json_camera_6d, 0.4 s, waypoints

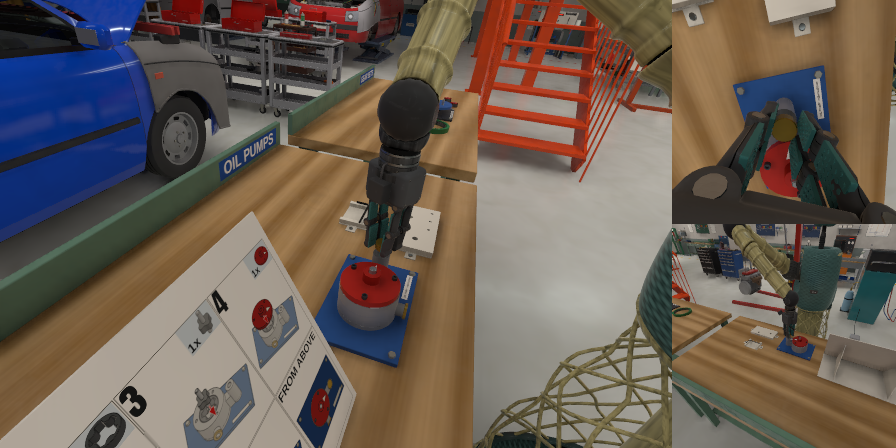R 87 27 647, -8 83 55, 67 45 -59, 25. Base. Camera 477, 8 -83 -55
{"arm": {"position": [0.087, 0.027, 0.647], "rotation": [0.734, -0.325, 0.597, 0.675, 0.447, -0.587], "gripper": 0.025}, "base": [0.000, 0.000, 0.000]}

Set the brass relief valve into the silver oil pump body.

{"arm": {"position": [0.087, 0.034, 0.653], "rotation": [0.734, -0.324, 0.597, 0.675, 0.446, -0.587], "gripper": 0.016}, "base": [0.000, 0.000, 0.000]}
